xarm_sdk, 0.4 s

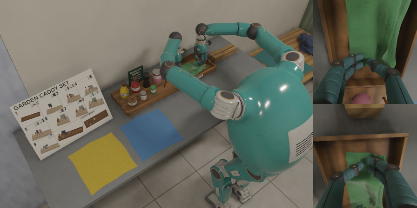R 574 -95 861, -7 0 -100, -100 -1 7, 4, tips 0 -11 145, 12 10 146, -12 10 147. L 594 81 865, -7 -1 -100, -100 1 7, 3, tips 0 11 146, 12 -10 147, -12 -10 147. Base. Camera -449 967 2074, 55 -39 -74, -58 -81 0
right.set_servo_cartesian([573.6, -95.3, 861.3, 176.0, 0.0, -89.4])
right.set_gripper_position(24)
right.move_thumb(0.0, -10.7, 145.1)
right.move_index(11.5, 9.7, 146.1)
right.move_middle(-11.5, 10.2, 146.7)
left.set_servo_cartesian([593.8, 81.1, 864.7, 176.1, -0.4, -90.5])
left.set_gripper_position(22)
left.move_thumb(0.0, 10.6, 145.6)
left.move_index(11.5, -9.9, 146.6)
left.move_middle(-11.5, -9.8, 146.9)
base.move(0.0, 0.0, 0.0)

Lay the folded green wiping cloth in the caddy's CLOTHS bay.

right.set_servo_cartesian([573.6, -95.7, 861.3, 176.1, 0.0, -89.5])
right.set_gripper_position(26)
right.move_thumb(0.0, -11.0, 145.1)
right.move_index(11.5, 10.0, 146.3)
right.move_middle(-11.5, 10.3, 146.2)
left.set_servo_cartesian([593.4, 81.1, 862.3, 176.2, -0.4, -90.5])
left.set_gripper_position(25)
left.move_thumb(0.0, 10.9, 145.7)
left.move_index(11.5, -10.2, 147.1)
left.move_middle(-11.5, -9.7, 146.9)
base.move(-0.1, 0.1, 0.0)
